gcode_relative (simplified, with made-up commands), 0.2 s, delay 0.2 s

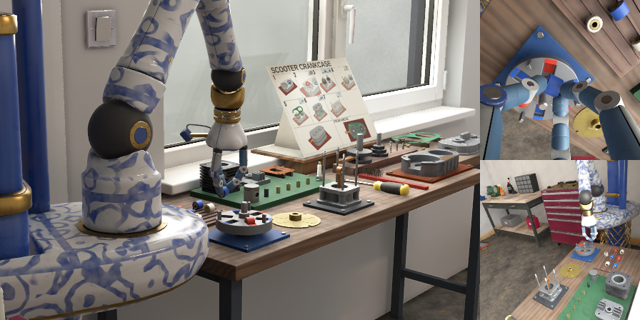R 389 274 112, 2 9 -100, 80 60 7, 12, tips 0 -24 147, 7 5 147, -7 5 147. Base. Camera -354 -1316 567, 43 88 -22, 90 -44 1

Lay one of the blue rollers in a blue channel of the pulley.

G91 G1 X22.8 Y-18.1 Z-12.5 A-4.1 B-2.5 C4.3 S0.0
